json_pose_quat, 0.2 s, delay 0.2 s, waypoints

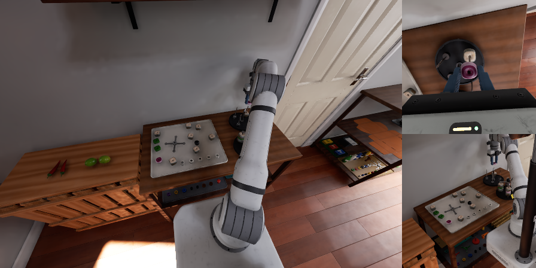R 666 -344 1008, 0 1 -100, -7 -100 -1, 34. Base. Camera 1 132 1527, 65 -14 -74, -22 -98 0
{"arm": {"position": [0.666, -0.344, 1.008], "rotation": [0.003, -0.999, 0.035, 0.002], "gripper": 0.034}, "base": [0.000, 0.000, 0.000]}

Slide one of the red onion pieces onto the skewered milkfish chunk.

{"arm": {"position": [0.666, -0.346, 1.000], "rotation": [0.002, -0.999, 0.034, 0.001], "gripper": 0.033}, "base": [0.001, 0.000, 0.000]}
